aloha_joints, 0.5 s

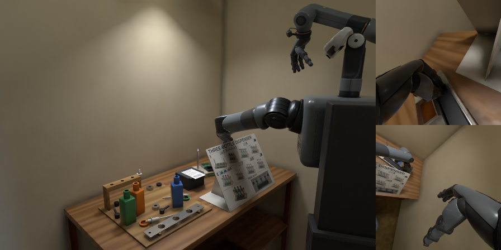R joints 143 30 -81 62 -69 104 -149, 387 116 640, -7 -39 -92, 89 39 -23, 96, tips 17 -13 122, 29 106 123, 6 107 125, -18 107 121. L joints 38 63 -45 63 106 -61 -63, 585 430 50, -10 6 -99, -55 83 10, 0, tips 16 -38 124, 24 -55 125, 6 -54 124, -14 -43 57. Torso joints 741. Base. Camera -967 267 653, 93 29 -23, 29 -96 -1
[0.666, 1.091, -0.791, 1.102, 1.851, -1.070, -1.099, 0.00, 0.016, -0.038, 0.124, 0.024, -0.055, 0.125, 0.006, -0.054, 0.124, -0.014, -0.043, 0.057, 2.495, 0.531, -1.406, 1.090, -1.204, 1.823, -2.596, 1.00, 0.017, -0.013, 0.122, 0.029, 0.106, 0.123, 0.006, 0.107, 0.125, -0.018, 0.107, 0.121, 0.741, 0.000, 0.000, 0.000]

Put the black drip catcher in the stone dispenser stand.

[0.665, 1.115, -0.784, 1.135, 1.852, -1.079, -1.077, 0.18, 0.016, -0.031, 0.124, 0.025, -0.064, 0.125, 0.006, -0.064, 0.125, -0.014, -0.041, 0.064, 2.495, 0.532, -1.406, 1.091, -1.204, 1.824, -2.596, 1.00, 0.017, -0.013, 0.122, 0.029, 0.106, 0.124, 0.006, 0.107, 0.125, -0.018, 0.107, 0.121, 0.741, 0.000, 0.000, 0.000]
